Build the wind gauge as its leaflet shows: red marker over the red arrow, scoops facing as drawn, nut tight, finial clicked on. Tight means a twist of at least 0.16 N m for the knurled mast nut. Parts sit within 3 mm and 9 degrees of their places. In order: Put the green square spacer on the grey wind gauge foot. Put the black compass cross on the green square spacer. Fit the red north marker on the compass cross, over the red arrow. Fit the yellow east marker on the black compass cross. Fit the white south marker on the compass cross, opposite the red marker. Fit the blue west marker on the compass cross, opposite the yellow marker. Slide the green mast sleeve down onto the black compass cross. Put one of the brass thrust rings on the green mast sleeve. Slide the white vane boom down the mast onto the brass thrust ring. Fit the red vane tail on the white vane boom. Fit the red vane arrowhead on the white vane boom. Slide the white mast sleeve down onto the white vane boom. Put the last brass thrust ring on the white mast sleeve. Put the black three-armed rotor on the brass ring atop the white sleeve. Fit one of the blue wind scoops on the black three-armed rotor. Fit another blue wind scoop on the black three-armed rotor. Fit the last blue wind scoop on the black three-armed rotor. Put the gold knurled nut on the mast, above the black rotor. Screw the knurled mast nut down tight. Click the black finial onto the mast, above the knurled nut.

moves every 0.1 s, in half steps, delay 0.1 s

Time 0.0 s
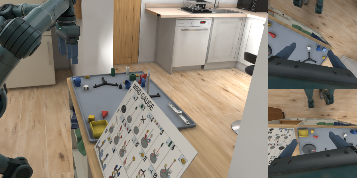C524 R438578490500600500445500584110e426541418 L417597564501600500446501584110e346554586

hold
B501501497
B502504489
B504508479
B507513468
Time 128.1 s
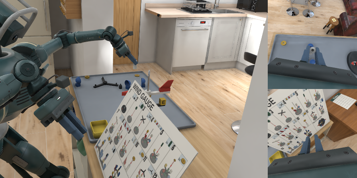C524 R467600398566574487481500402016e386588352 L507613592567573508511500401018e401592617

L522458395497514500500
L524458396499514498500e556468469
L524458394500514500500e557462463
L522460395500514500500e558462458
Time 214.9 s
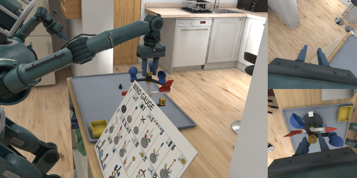C524 R517599509499600500416499446037e453565478 L393600658541574553580499440034e319606656

R500500500503388500500
R502500499500388500500
R500500500500388500500
R500500500500386500500
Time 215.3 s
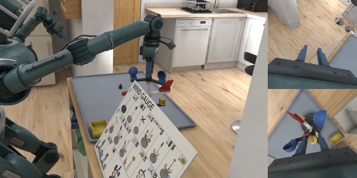C524 R517598509499600501475501403037e453566477 L393600658541574553580499440034e319606656

R500500500500388500500
R500500500500388500500
R500500500501388502500
R500500500501388502500e498498501
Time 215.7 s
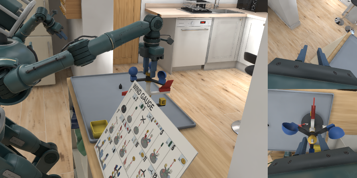C524 R517598509500600500565500424037e454567477 L393600658541574553580499440034e319606656

R500500500500388500500
R500498500502388499500
R500500500501388502500
R500502500500388500500
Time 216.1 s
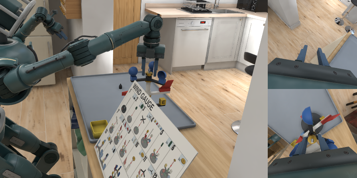C524 R517598509500600500600500498037e454567476 L393600658541574553580499440034e319606656

R500500500500388500500
R500500500501388502500
R500500503501388502500
R500500500500390500500
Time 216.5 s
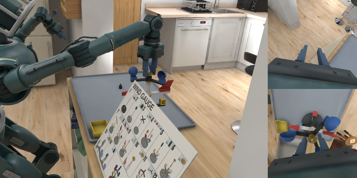C524 R517598509500600500567500575037e454568477 L393600658541574553580499440034e319606656

R500500497500392500500
R500502500500400500500
R500500500500420500500
R500500500500458500500
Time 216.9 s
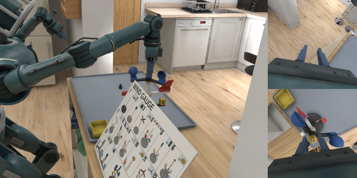C524 R517599509500600500493500600037e455569476 L393600658541574553580499440034e319606656

hold
hold
hold
R500498500500500500487
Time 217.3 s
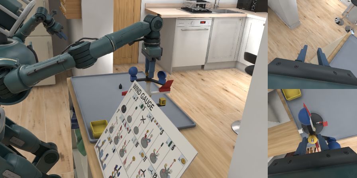C524 R517599509500600500474500597037e455569476 L393600658541574553580499440034e319606656

hold
hold
hold
R500500500500516500500
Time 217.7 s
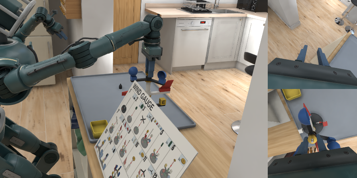C524 R517598509500600500474500597029e455569476 L393600658541574553580499440034e319606656

R500500500500550500500
R500500500500580500500
R500500500500600500500
R500500500500610500500e497492502
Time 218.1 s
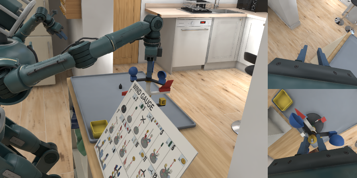C524 R517599509500600500517500598028e455569476 L393600658541574553580499440034e319606656

R500500500500612500500
R500500500499612498500
R500500500497612500500
R500500500500612500500
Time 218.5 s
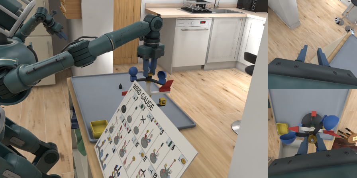C524 R517599509500600500585500553028e454567476 L393600658541574553580499440034e319606656

R500500500500612500500
R500500500500612500500
R500500500499612498500
R502500499499614498500
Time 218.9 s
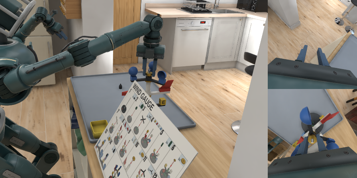C524 R517599509499600500596501471028e454567476 L393600658541574553580499440034e319606656

R502500499500614500500
R503500500500612500500
R503500500500612500500
R502500499499614498500e497490502
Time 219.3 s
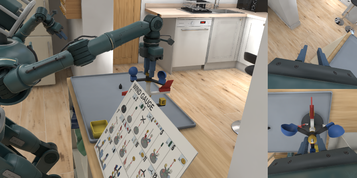C524 R517599509499600500542501409027e454567477 L393599658541574553580499440034e319606656

R502502499499614498500
R502502499500612500500
R502502499500612500500
R502502499497612500500
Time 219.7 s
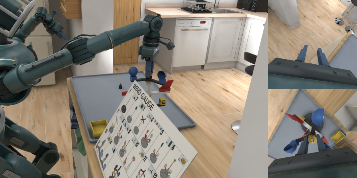C524 R517599509499600501459501409027e453566477 L393600658541574553580499440034e319606656

R502502499498612501500
R502502499500614500500
R502502499499612498500
R502502499497612500500
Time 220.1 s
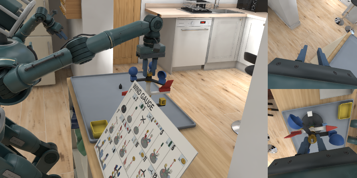C524 R517599510500600501404500470027e453565477 L393600658541574553580499440034e319606656

R502502499498612501500
R502502499500608500500
R500502497500600500500
R500502497498580501510
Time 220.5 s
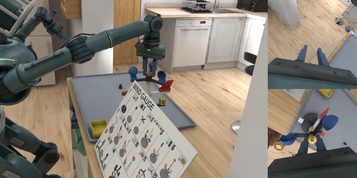C524 R517599510500600501413499550027e453565477 L393600658541574553580499440034e319606656

R500500497498542501500
R500500500
hold
R498500501500486500500
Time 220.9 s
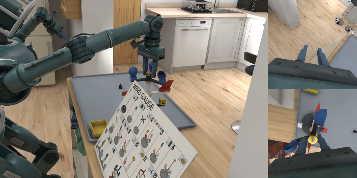C524 R517599509499600500430499572037e453564478 L393600658541574553580499440034e319606656

R500500500500452500500e497494500
R500500500500420500500
R501500502500400500500
R500500500500392500500
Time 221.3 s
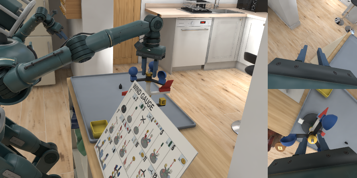C524 R517599509499600500411499545037e452564478 L393599658541574553580499440034e319606656

R500500500501390502500
R500500500501390502500
R500502500502390499500
R500500500502390499500
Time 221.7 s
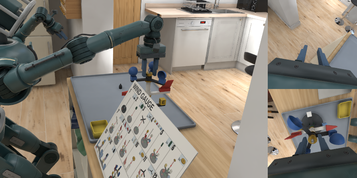C524 R517599509499600500410499455037e453565478 L393600658541574553580499440034e319606656

R500498500500390500500
R500500500500390500500
R500500500500388500500
R500500500501394502500
